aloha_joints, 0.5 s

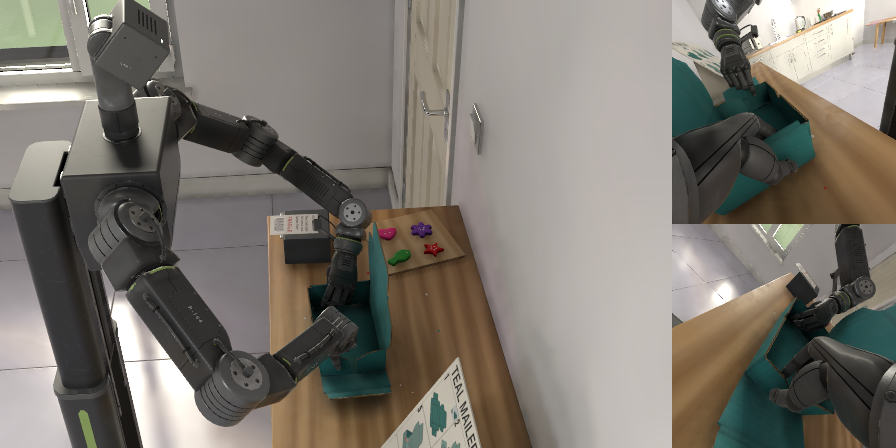R joints 48 49 -81 103 79 -41 -45, 423 -111 52, 10 0 -99, 4 100 0, 4, tips 13 27 104, 13 49 106, 6 36 63, -8 34 56, -18 33 50. L joints 44 36 -73 76 106 -65 -64, 412 107 23, -35 -6 -94, 2 100 -7, 3, tips 13 -31 104, 18 -47 105, 4 -46 105, -10 -46 101, -22 -44 92. Torso joints 891. Base. Camera 363 -1424 1397, 4 80 -60, 100 -6 -2
[0.773, 0.630, -1.265, 1.327, 1.844, -1.143, -1.120, 0.04, 0.013, -0.031, 0.104, 0.018, -0.047, 0.105, 0.004, -0.046, 0.105, -0.010, -0.046, 0.101, -0.022, -0.044, 0.092, 0.839, 0.858, -1.416, 1.802, 1.381, -0.716, -0.794, 0.04, 0.013, 0.027, 0.104, 0.013, 0.049, 0.106, 0.006, 0.036, 0.063, -0.008, 0.034, 0.056, -0.018, 0.033, 0.050, 0.891, 0.000, 0.000, 0.000]

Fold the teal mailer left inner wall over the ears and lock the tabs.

[0.772, 0.628, -1.266, 1.323, 1.845, -1.143, -1.122, 0.00, 0.017, -0.066, 0.083, 0.016, -0.026, 0.095, 0.004, -0.041, 0.103, -0.010, -0.044, 0.100, -0.022, -0.041, 0.091, 0.839, 0.857, -1.416, 1.802, 1.381, -0.716, -0.794, 0.00, 0.013, 0.038, 0.102, 0.015, 0.036, 0.102, 0.005, 0.036, 0.062, -0.008, 0.034, 0.056, -0.018, 0.033, 0.050, 0.891, 0.000, 0.000, 0.000]
